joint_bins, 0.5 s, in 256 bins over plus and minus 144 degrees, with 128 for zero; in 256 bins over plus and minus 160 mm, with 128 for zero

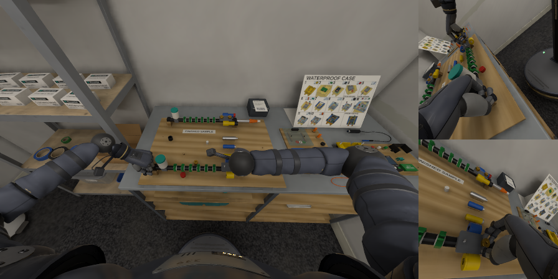R joints 66 34 -95 125 29 -101 110, 437 -107 85, 1 0 -100, 94 -35 0, 13, tips 14 32 124, 24 62 125, 6 60 125, -10 43 56, -22 42 51. L joints 24 63 -40 99 100 -67 -74, 420 287 41, 2 -2 -100, 0 100 -2, 0, tips 35 -65 102, 20 -42 64, 6 -40 64, -10 -37 59, -22 -37 55. Torso joints 784. Base. Head 2 50. Camera 124 1 631, 64 2 -76, 3 -100 0

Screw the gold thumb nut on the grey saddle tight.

136 141 120 130 131 165 92 58 128 123 128 128 132 128 128 133 128 128 128 128 128 128 128 128 128 128 128 128 128 128 0 128 128 128 128 128 128 128 128 128 128 128 128 128 128 128 127 128 128 128 128 128
